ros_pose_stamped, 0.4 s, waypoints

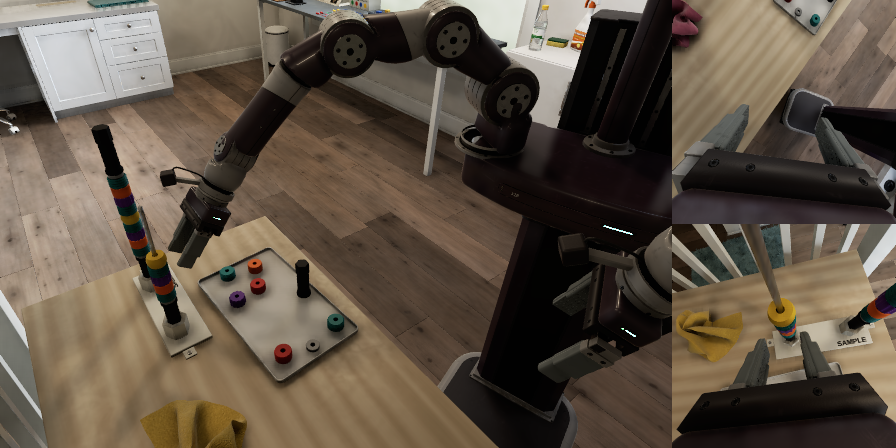R 536 -576 205, 59 -19 -79, -31 -95 0, 45. L 420 60 327, -5 -40 -92, -98 -16 12, 94. Base. Camera 873 60 763, -63 -49 -60, -61 79 0
right_pose: {position: {x: 0.5361, y: -0.5761, z: 0.2051}, orientation: {x: 0.933, y: -0.148, z: 0.323, w: 0.049}}
right_gripper: {position: 0.0448}
left_pose: {position: {x: 0.4204, y: 0.0596, z: 0.3269}, orientation: {x: 0.753, y: -0.625, z: 0.111, w: 0.172}}
left_gripper: {position: 0.0940}
base: {forward: 0.0000, left: 0.0000, turn_left: 0.000}

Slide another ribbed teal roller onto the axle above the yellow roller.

right_pose: {position: {x: 0.4488, y: -0.4671, z: 0.1507}, orientation: {x: 0.941, y: -0.095, z: 0.324, w: 0.030}}
left_pose: {position: {x: 0.4204, y: 0.0597, z: 0.3270}, orientation: {x: 0.753, y: -0.625, z: 0.111, w: 0.172}}
base: {forward: -0.0002, left: -0.0001, turn_left: 0.000}
